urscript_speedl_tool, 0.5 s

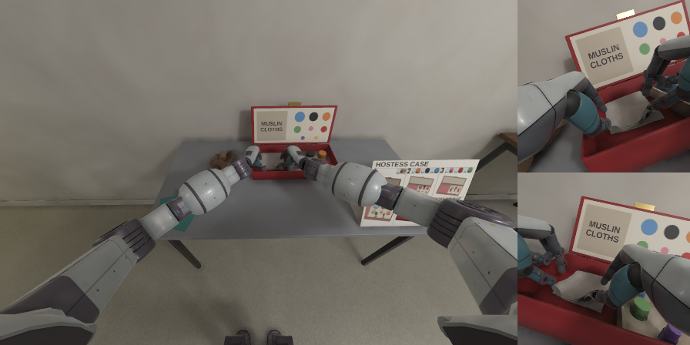R 135 671 697, -39 83 39, 1 -42 91, 5, tips 21 40 153, 23 77 155, 9 54 93. L 5 673 695, 31 87 40, 2 41 -91, 6, tips 21 -39 153, 24 -76 155, 9 -55 92. Base. Head 0 48. Camera 733, 0 74 67, 100 0 0

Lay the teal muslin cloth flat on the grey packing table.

speedl(in_tool([0.020, 0.002, -0.080, 0.00, 0.00, 0.00]), a=5) # right
rq_move(243) # right
set_thumb([0.000, 0.000, 0.000]) # right
set_index([0.000, 0.000, 0.000]) # right
set_middle([0.000, 0.000, 0.000]) # right
speedl(in_tool([0.022, -0.003, -0.079, 0.00, 0.00, 0.00]), a=5) # left
rq_move(242) # left
set_thumb([0.000, 0.000, 0.000]) # left
set_index([0.000, 0.000, 0.000]) # left
set_middle([0.000, 0.000, 0.000]) # left
set_base([0.000, 0.000, 0.000])
set_head([0.00, 0.00])
